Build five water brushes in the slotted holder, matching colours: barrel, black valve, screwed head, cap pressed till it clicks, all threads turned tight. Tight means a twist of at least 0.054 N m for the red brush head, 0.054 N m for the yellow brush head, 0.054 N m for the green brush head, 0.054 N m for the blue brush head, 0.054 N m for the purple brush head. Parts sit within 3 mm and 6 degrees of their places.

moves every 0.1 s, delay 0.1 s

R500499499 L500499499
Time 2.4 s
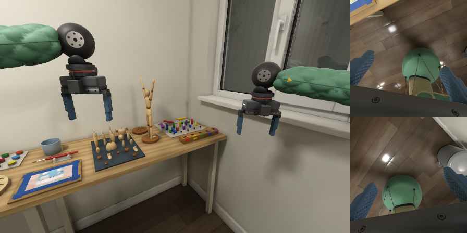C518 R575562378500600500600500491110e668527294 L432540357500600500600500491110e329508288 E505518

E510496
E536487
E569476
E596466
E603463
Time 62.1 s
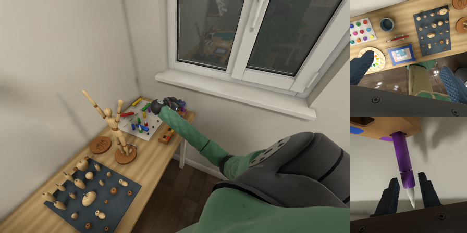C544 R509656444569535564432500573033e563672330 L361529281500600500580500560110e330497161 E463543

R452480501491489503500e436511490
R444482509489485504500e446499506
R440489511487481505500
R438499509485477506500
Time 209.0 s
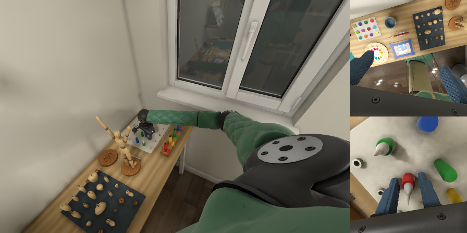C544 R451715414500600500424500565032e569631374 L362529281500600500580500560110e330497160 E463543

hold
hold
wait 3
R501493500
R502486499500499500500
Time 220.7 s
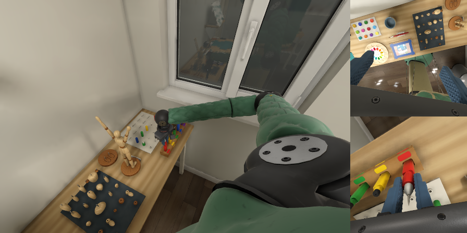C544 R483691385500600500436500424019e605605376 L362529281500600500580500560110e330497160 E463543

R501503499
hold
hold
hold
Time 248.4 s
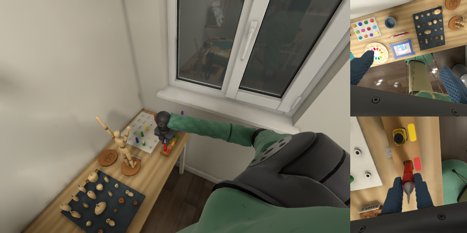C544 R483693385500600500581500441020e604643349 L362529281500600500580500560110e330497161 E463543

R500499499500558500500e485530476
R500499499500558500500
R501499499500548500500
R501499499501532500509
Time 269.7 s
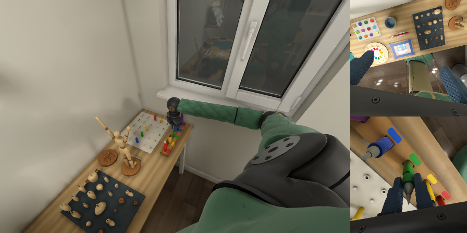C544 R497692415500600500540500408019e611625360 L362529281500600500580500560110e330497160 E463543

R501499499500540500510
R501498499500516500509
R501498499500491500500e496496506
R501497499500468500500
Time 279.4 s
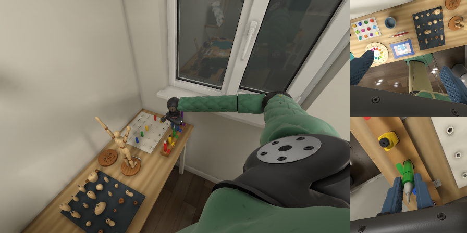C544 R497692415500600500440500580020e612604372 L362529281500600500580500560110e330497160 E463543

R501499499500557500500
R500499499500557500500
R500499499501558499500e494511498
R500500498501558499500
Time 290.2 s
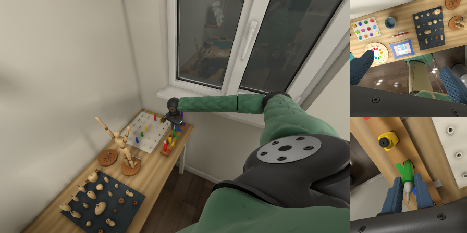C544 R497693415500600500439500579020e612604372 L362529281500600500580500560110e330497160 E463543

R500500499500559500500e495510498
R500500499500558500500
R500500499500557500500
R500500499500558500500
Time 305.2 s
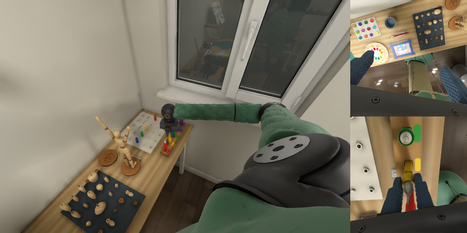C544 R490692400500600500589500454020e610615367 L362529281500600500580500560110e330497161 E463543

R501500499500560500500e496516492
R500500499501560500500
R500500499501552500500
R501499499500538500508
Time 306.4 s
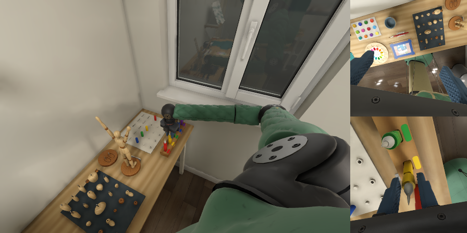C544 R490692400500600500593500464028e611615367 L362529281500600500580500560110e330497160 E463543

R500498499500440500500e495488510
R500499499500440500500
R500499499500440500500
R501499499500440500500
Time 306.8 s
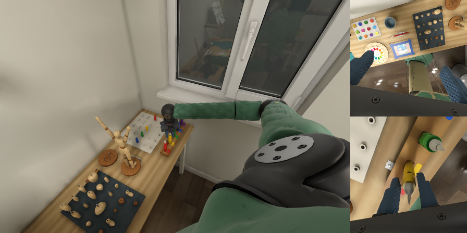C544 R490692400500600500588500548028e610609370 L362529281500600500580500560110e330497160 E463543

R501498499500441500500
R501498499500440500500
R500498499500439500500e493491509
R500499499500439500500
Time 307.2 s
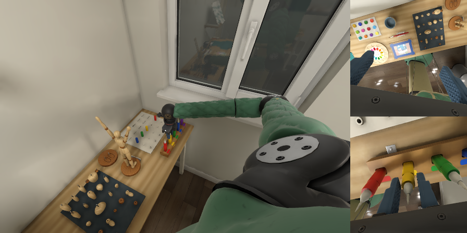C544 R490692400500600500524500597028e610605373 L362529281500600500580500560110e330497160 E463543

R500498499500439500500
R501498499500439500500
R500498499500440500500
R500499499500439500500
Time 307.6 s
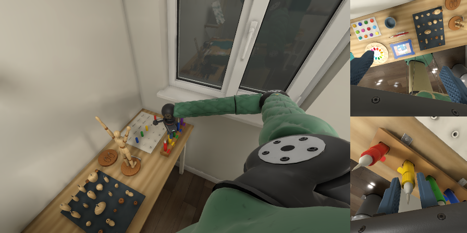C544 R490692400500600500441500581028e610601375 L362529281500600500580500560110e330497160 E463543

R500499499500440500500e493493507
R501498499500440500500
R501498499500440500500
R501499499500442500500
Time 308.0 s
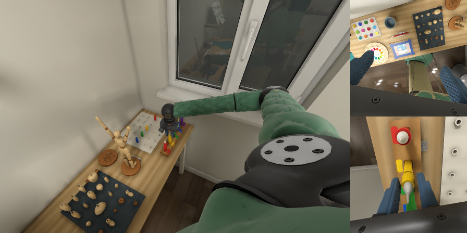C544 R490692399500600500400500510028e609598377 L362529281500600500580500560110e330497160 E463543

R500498500500442500500
R500499499500443500500e494493506
R500498499500450501500
R501498499500460501500
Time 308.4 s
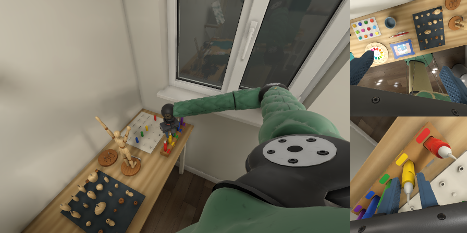C544 R490692400500600500423500437028e608595378 L362529281500600500580500560110e330497160 E463543

R501499499500474500500
hold
R500499499500497500500
hold
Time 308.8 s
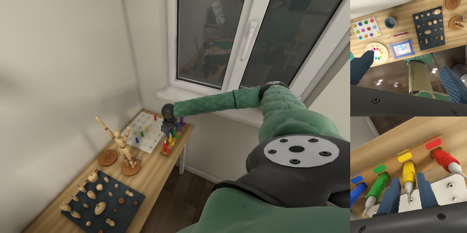C544 R490692400500600500439500420028e608594378 L362529281500600500580500560110e330497160 E463543

hold
R500498499500503500489
R500498499501512500500
R500499499501525500500
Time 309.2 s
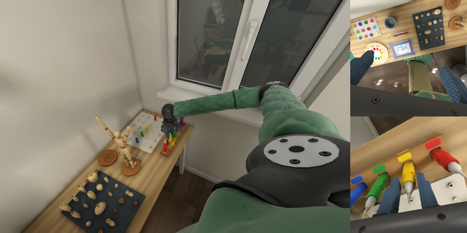C544 R490692400500600500434500425025e608594378 L362529281500600500580500560110e330497160 E463543

R501499499500539500500
R501499499500550500500
R500499499500556500500
R500500499500558500500e496509499
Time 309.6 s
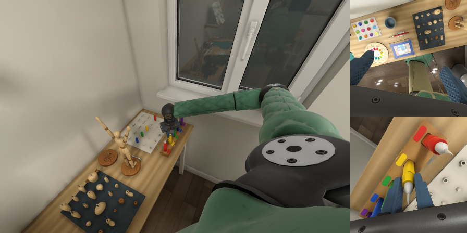C544 R490692400500600500402500480020e608597377 L362529281500600500580500560110e330497160 E463543

R500500499500558500500
R500500499500560500500
R500500499500561500500
R501500499500561500500
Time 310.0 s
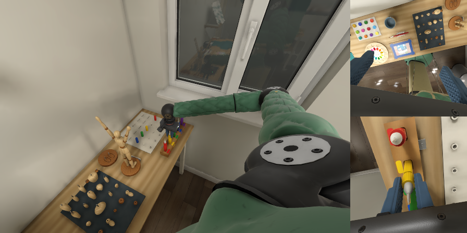C544 R490692400500600500420500560020e609600375 L362529281500600500580500560110e330497160 E463543

R501500499500559500500e497510497
R500500499500561500500
R500500499500560500500
R500500499500560500500
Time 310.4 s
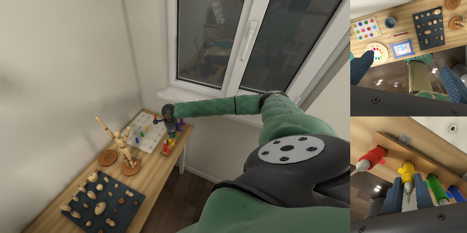C544 R490693400500600500492500600020e610604373 L362529281500600500580500560110e330497160 E463543

R500500499501560500500
R500500499501560500500e496512497
R500500499500560500500
R500500499500560500500
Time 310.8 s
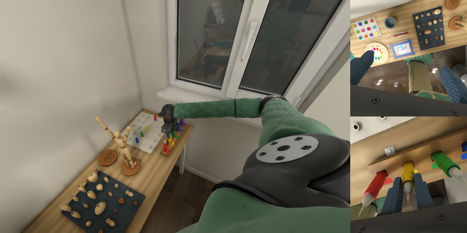C544 R490692400500600500570500571020e610608371 L361529281500600500580500560110e330497161 E463543

R501500499500560500500
R501500499500560500500
R500500499500561500500e496515494
R500500499500560500500
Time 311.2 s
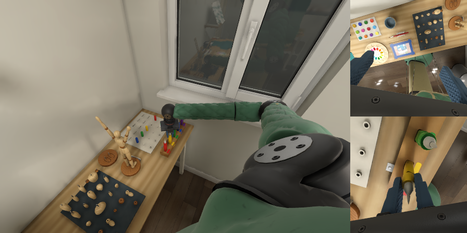C544 R490692400500600500600500495020e610613368 L362529281500600500580500560110e330497160 E463543

R500500499500560500500
R501499499500560500500
R501499499501560500500e496516493
R500500499501559500500
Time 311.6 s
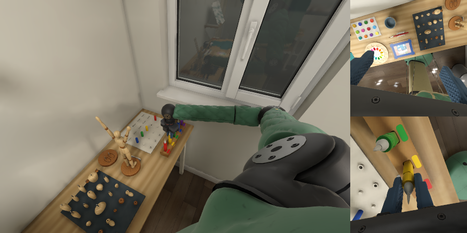C544 R490693400500600500562500422020e611619365 L362529281500600500580500560110e330497160 E463543

R500499499500552500500
R501499499500538500508
R500499499500513500500
R500498499500487500500
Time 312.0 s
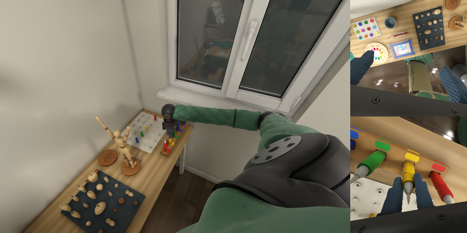C544 R490693400500600500514500401028e610623362 L362529281500600500580500560110e330497161 E463543

R500498499500464500500e496490509
R501498499500449500500
R501498500500442500500
R501499499500440500500
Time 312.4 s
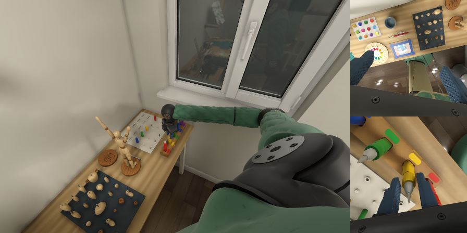C544 R490693400500600500571500429028e610618366 L362529281500600500580500560110e330497160 E463543

R500498499500440501500
R500498499500440501500e495487511
R501498499500439500500
R501498500500440500500
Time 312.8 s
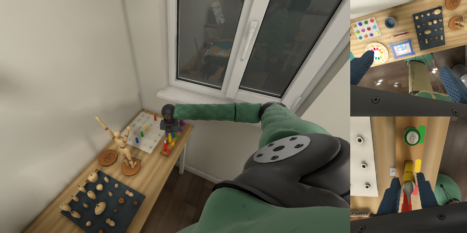C544 R490692400500600500600500507028e611611369 L362529281500600500580500560110e330497160 E463543

R500499499500441500500
R500499499500440500500
R500498499500439500500
R501498499500441500500e494490508
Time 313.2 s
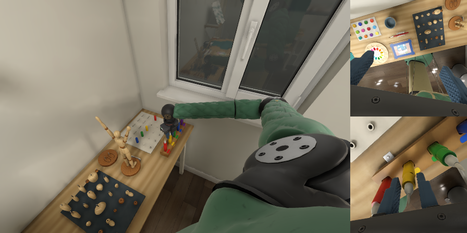C544 R490693400500600500561500579028e610608371 L362529281500600500580500560110e330497160 E463543

R501498499500439500500
R501498499500440500500
R500499499500440500500
R500499499500440500500
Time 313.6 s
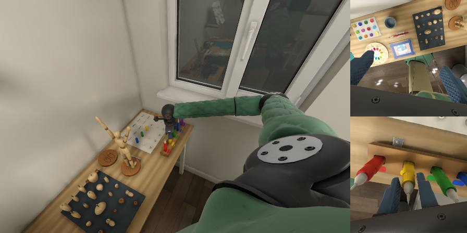C544 R490693400500600500481500598028e610603374 L362529281500600500580500560110e330497160 E463543

R500499499500439500500
R500498499500439500500
R500498499500440500500e493492508
R500498499500439500500
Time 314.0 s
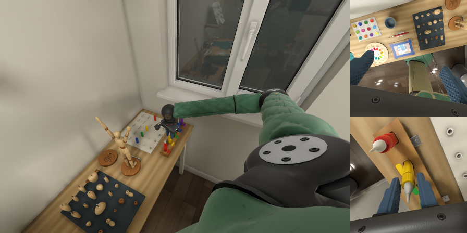C544 R490693400500600500413500549028e609600376 L362529281500600500580500560110e330497160 E463543

R501498499500441500500
R501499499500441500500
R501499499500441500500
R501499499500442500500
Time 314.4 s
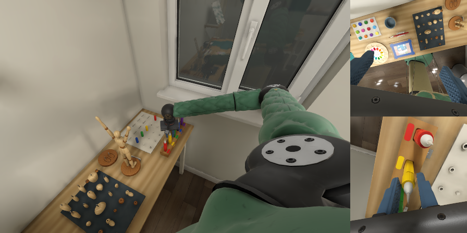C544 R490693400500600500405500469028e608597377 L362529281500600500580500560110e330497160 E463543

R501498499500450500500
R500498499500460501500e494495505
R500499499500475500500
R500498500500488500500
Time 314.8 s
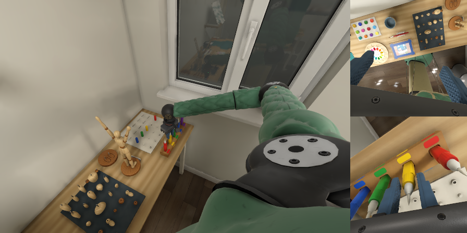C544 R490692400500600500437500422028e608594379 L362529281500600500580500560110e330497160 E463543

hold
hold
R500499499500503500489
R500499499500512500500
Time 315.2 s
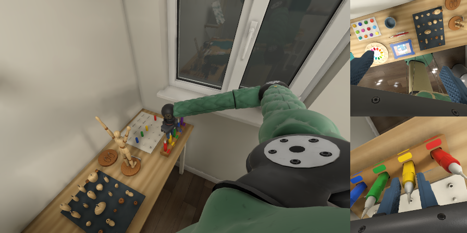C544 R490692400500600500439500421028e607594379 L362529281500600500580500560110e330497160 E463543

R500499499500524500500
R501499499500540500500
R501499499500551500500
R501499499500557500500
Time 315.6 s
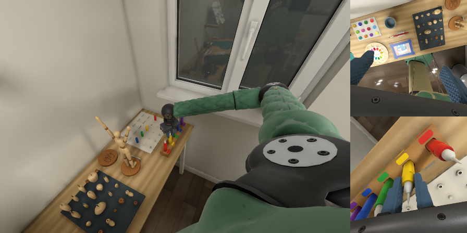C544 R490692400500600500408500461020e608596377 L362529281500600500580500560110e330497160 E463543

R500500499500557500500
R500500498500557500500e496508499
R500500498500560500500
R500500499500561500500
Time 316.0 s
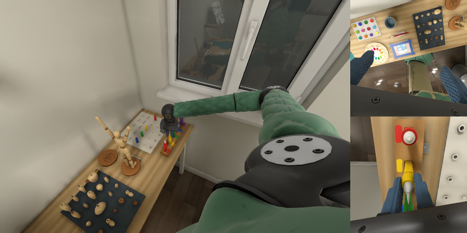C544 R490693400500600500409500541020e609599376 L362529281500600500580500560110e330497160 E463543

R500500499500560500500
R500500499500560500500
R501500499500561499500
R501500499500560500500
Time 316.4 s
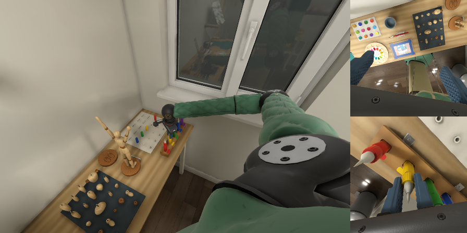C544 R490693400500600500471500596020e610603374 L362529281500600500580500560110e330497160 E463543

R500499499500560500500e496511497
R500499499500560500500
R500499499500561500500
R500500499500560500500
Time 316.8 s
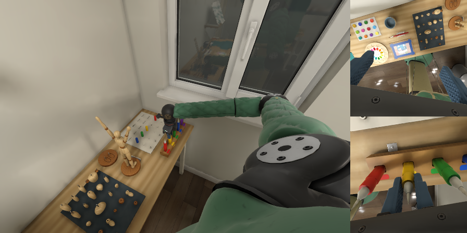C544 R490693400500600500554500584020e610607372 L362529281500600500580500560110e330497160 E463543

R500499499500559500500
R500499499500559500500e496513496
R500499499500560500500
R500499499500561500500
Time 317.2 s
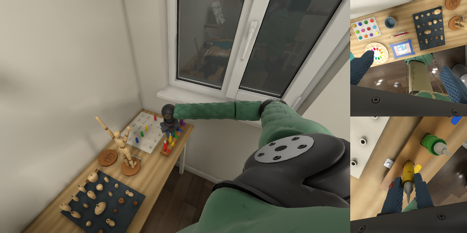C544 R490693400500600500599500516020e610611369 L362529281500600500580500560110e330497160 E463543

R500500499500560500500
R500499499500561500500e495515494
R501499499500561500500
R501499499501560500500
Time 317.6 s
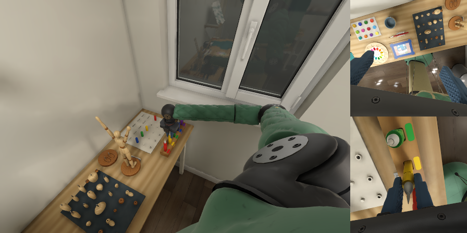C544 R490693400500600500576500436020e611617366 L362529281500600500580500560110e330497160 E463543

R500500499501559500500
R500499499500550500500
R501499499500537500509e494512496
R500499499500513500500
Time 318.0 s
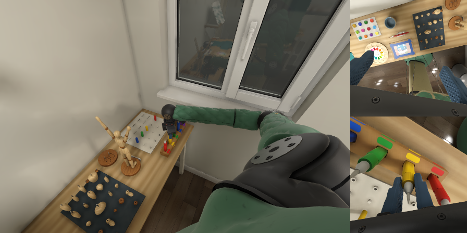C544 R490693400500600500516500401020e610623362 L362529281500600500580500560110e330497161 E463543

R500498499500487500500
R501498500500464500500
R501498499500449500500
R500498499500442500500e496486511
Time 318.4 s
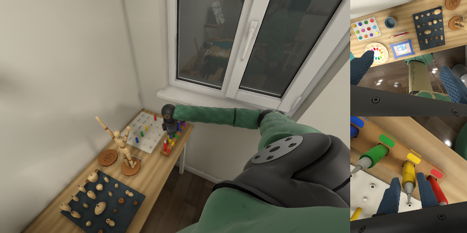C544 R490693400500600500554500416029e610619364 L362529281500600500580500560110e330497160 E463543

R501498499500440500500
R501498500500439500500
R500499499500440500500
R500498499500441500500
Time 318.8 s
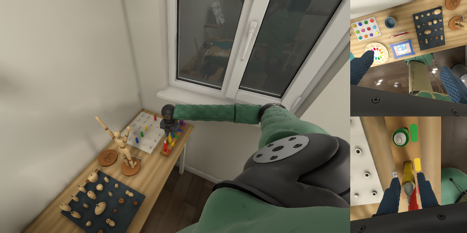C544 R490693400500600500599500485029e610614368 L362529281500600500580500560110e330497160 E463543

R500498499500440500500e495489510
R501499499500439500500
R501498499500440500500
R500498499499440500500
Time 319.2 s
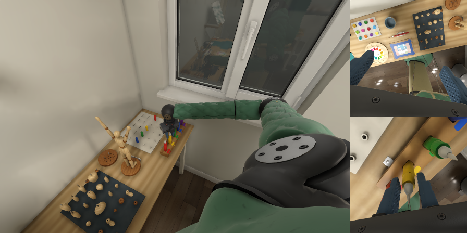C544 R490693400500600501577500564029e610608371 L362529281500600500580500560110e330497160 E463543

R500498499499439500500
R501499499500439500500
R501499500500440500500e494491508
R501499499500441500500
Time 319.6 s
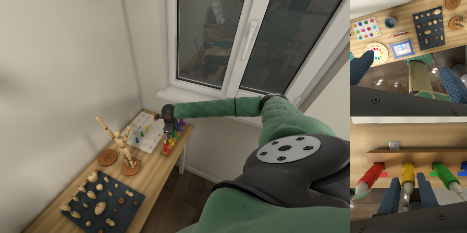C544 R490693400500600500502500600029e610604373 L362529281500600500580500560110e330497160 E463543

R500498500500439500500
R500498498500439500500
R500498499500440500500
R500498499500439500500
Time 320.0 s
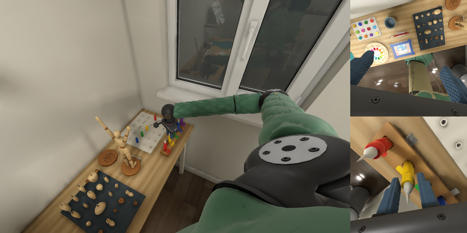C544 R490693400500600500426500567029e609601375 L362529281500600500580500560110e330497160 E463543

R500498499500440500500e493492507
R501499499500442500500
R501499499500441501500
R501499499500441501500
